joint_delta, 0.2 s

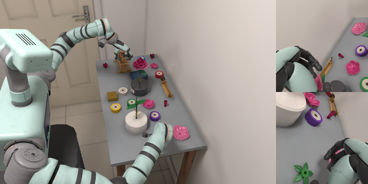R joints 66 29 -45 73 87 -73 7, 606 -32 848, 0 0 -100, 54 84 -1, 29, tips 13 11 91, 13 68 91, 5 37 63. L joints 56 86 -13 115 119 -102 60, 479 314 1108, -1 0 -100, -97 26 1, 16, tips 14 -20 90, 14 -59 91, 5 -37 62. Torso joints 210. Base. Camera 329 -649 1754, 17 73 -67, 97 -22 1

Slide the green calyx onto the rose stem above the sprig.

R479478499460484538446501t500500500i500500500m500500501 L500500500500500500500501t500500500m500500499 B500500500
